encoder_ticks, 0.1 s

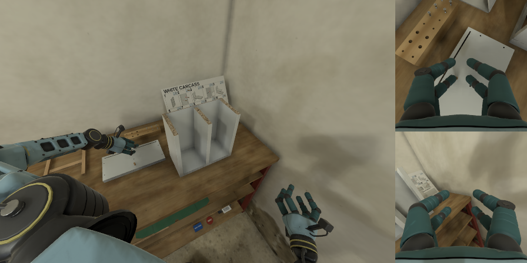R joints 47 49 -101 116 -56 -67 -139, 492 -99 158, 97 25 -2, 24 -92 -30, 40, tips 18 -28 131, 19 28 131, -19 28 131, -19 -28 131. L joints 98 112 -130 89 123 -25 40, 358 615 71, 63 -2 -78, -2 -100 1, 18, tips 19 17 131, 19 -17 131, -19 -17 131, -19 17 131. Torso joints 790. Base. Head 34 43. Camera 121 48 656, 61 41 -68, 56 -83 0
2585,2602,898,3372,1408,1284,468,40,18,-28,131,19,28,131,-19,28,131,-19,-28,131,3164,3321,568,3057,3446,1764,2499,18,19,17,131,19,-17,131,-19,-17,131,-19,17,131,790,0,0,2048,2435,2534

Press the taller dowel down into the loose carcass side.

2585,2602,898,3372,1408,1284,468,40,18,-28,130,19,29,131,-19,28,131,-19,-28,131,3130,3305,576,3072,3419,1793,2537,18,19,18,131,19,-18,131,-19,-17,131,-19,18,131,790,0,0,2048,2434,2534
